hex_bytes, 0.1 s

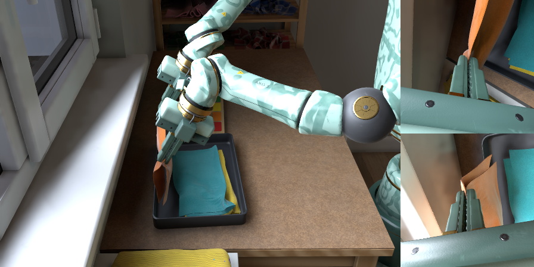R -106 553 980, -51 86 -3, 86 51 5, 2. L -91 555 770, -50 87 -4, 87 50 5, 3. Base. Camera 715, -1 54 84, 100 3 0

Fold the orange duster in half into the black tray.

80481F8117F27F8805FFF802820809800800800F86800800800
